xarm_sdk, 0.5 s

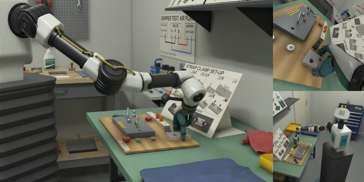R 414 -542 34, 0 0 -100, 67 74 0, 62, tips 15 9 124, 23 86 125, 7 86 125, -10 40 66, -21 39 60. Base. Camera -791 -1254 481, 77 60 -19, 61 -79 0
arm.set_servo_cartesian([414.2, -541.5, 34.1, -179.7, -0.1, 137.6])
arm.set_gripper_position(545)
arm.move_thumb(15.3, 9.2, 124.5)
arm.move_index(23.4, 85.6, 125.2)
arm.move_middle(6.5, 85.8, 125.2)
arm.move_ring(-10.0, 40.0, 65.7)
arm.move_little(-21.3, 38.7, 59.6)
base.move(0.0, 0.0, 0.0)

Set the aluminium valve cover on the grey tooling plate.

arm.set_servo_cartesian([414.0, -541.4, 29.9, -179.7, 0.0, 137.6])
arm.set_gripper_position(440)
arm.move_thumb(14.9, 14.2, 124.5)
arm.move_index(23.3, 78.2, 125.2)
arm.move_middle(6.5, 79.0, 125.2)
arm.move_ring(-10.0, 40.0, 66.7)
arm.move_little(-21.5, 38.9, 60.1)
